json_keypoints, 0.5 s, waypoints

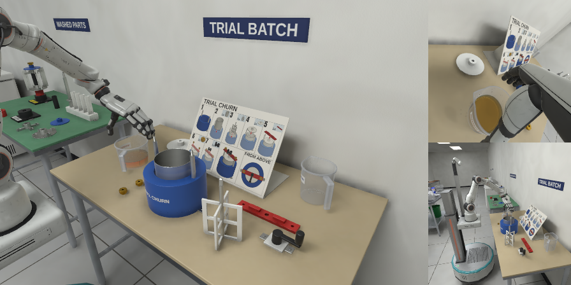R 601 128 136, 0 -1 -100, 51 -86 0, 136, tips 22 -27 168, 30 160 170, 5 161 171, -18 162 165, -40 157 139. Base. Camera -45 -884 641, 69 58 -44, 63 -78 -3
{"arm": {"points": [600.9, 128.6, 255.8, 560.7, 194.9, 135.5, 641.1, 60.9, 136.2], "thumb": [21.6, -27.4, 168.3], "index": [29.8, 160.1, 169.7], "middle": [5.4, 161.3, 170.8], "ring": [-18.1, 161.9, 165.5], "little": [-39.6, 157.3, 138.9]}, "base": [0.0, 0.0, 0.000]}

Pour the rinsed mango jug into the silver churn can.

{"arm": {"points": [598.9, 124.1, 192.8, 558.3, 190.3, 72.5, 638.7, 56.2, 73.2], "thumb": [21.5, -27.8, 168.5], "index": [29.7, 160.0, 169.7], "middle": [5.5, 161.2, 170.8], "ring": [-18.0, 161.9, 165.5], "little": [-40.1, 157.8, 138.7]}, "base": [-0.1, 0.1, 0.000]}
